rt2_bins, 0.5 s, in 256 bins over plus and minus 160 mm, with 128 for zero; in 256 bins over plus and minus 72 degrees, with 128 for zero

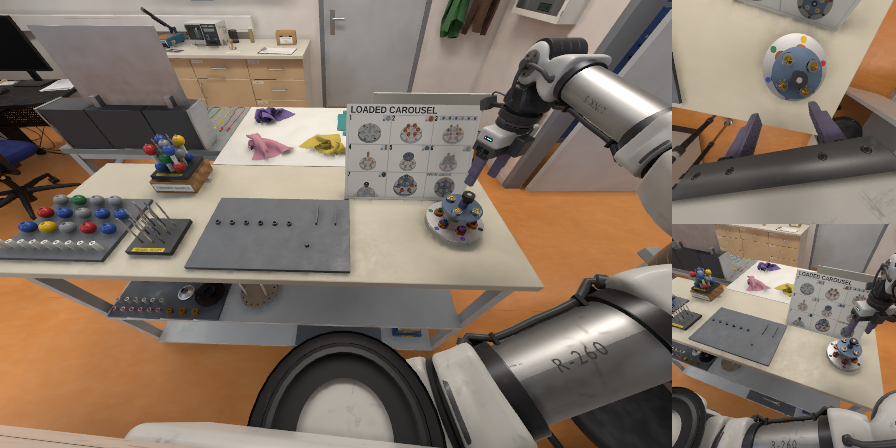R 712 -306 218, 1 0 -100, 50 -87 0, 66. Base. Camera 248 6 543, 66 5 -75, 8 -100 0

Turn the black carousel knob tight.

1 128 128 128 128 128 128 101 128 128 128
